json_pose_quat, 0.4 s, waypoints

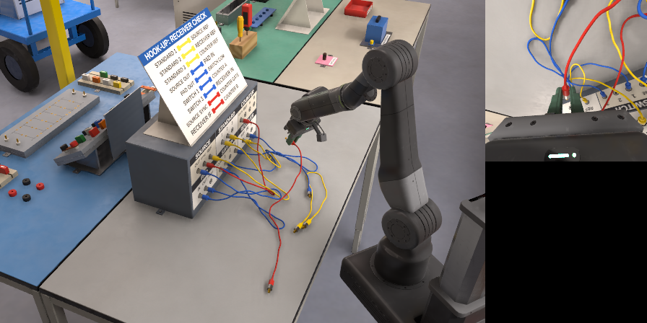R 586 58 131, 44 9 -89, -18 98 0, 14. Camera -656 863 1136, 72 -36 -60, -44 -90 0
{"arm": {"position": [0.586, 0.058, 0.131], "rotation": [0.230, -0.088, 0.969, 0.023], "gripper": 0.014}}

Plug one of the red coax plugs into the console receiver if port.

{"arm": {"position": [0.705, 0.036, 0.109], "rotation": [0.222, -0.295, 0.927, 0.072], "gripper": 0.000}}
